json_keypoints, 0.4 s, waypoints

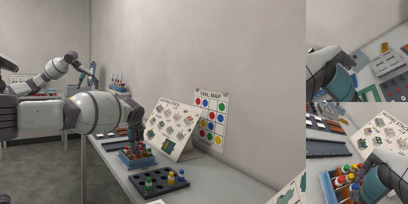R 723 -457 81, 6 9 -99, 77 63 10, 10, tips 21 36 153, 24 77 155, 9 56 78. L 716 339 287, 0 0 -100, -100 0 0, 119, tips 22 14 152, 30 -130 154, 6 -130 154. Base. Camera 268 -1270 458, 55 82 -16, 84 -55 5
{"right": {"points": [716.2, -467.7, 200.1, 711.7, -466.6, 79.3, 735.0, -447.5, 82.4], "thumb": [21.5, 36.0, 152.7], "index": [24.4, 77.2, 154.7], "middle": [8.8, 56.4, 78.3]}, "left": {"points": [715.6, 338.8, 407.5, 646.0, 338.8, 287.5, 785.0, 338.7, 287.4], "thumb": [21.5, 13.7, 151.9], "index": [29.9, -129.6, 153.6], "middle": [5.8, -130.1, 154.5]}, "base": [0.0, 0.0, 0.000]}

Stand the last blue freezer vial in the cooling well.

{"right": {"points": [717.4, -470.7, 213.5, 712.1, -470.2, 92.5, 737.0, -449.8, 95.8], "thumb": [21.5, 35.0, 152.7], "index": [23.4, 81.2, 154.8], "middle": [8.8, 55.0, 87.1]}, "left": {"points": [715.6, 338.6, 407.3, 646.0, 338.7, 287.4, 785.0, 338.6, 287.3]}, "base": [-0.1, -0.2, 0.000]}
